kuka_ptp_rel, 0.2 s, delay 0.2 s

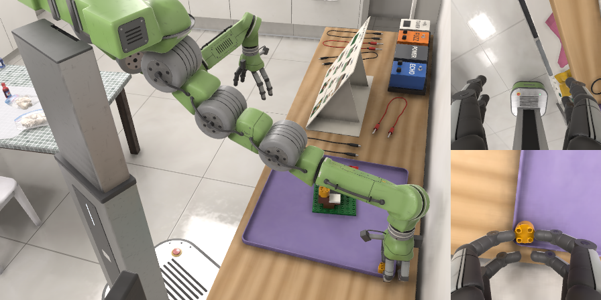R joints 69 46 12 24 150 98 44, 288 -742 17, 0 0 -100, 80 60 0, 26, tips 18 -23 131, 18 20 130, -18 15 129, -18 -15 129. L joints -16 34 4 76 120 148 -134, 580 51 107, 0 0 -100, 0 -100 0, 126, tips 18 74 147, 18 -74 147, -18 -74 147, -18 74 147. Torso joints 740. Base. Camera -465 -1054 1068, 48 60 -64, 73 -67 -9

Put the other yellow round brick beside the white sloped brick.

R: PTP_REL {A1 0.02, A2 -0.68, A3 0.95, A4 0.35, A5 -0.35, A6 0.81, A7 -0.37}
R: GRIP(11.0)
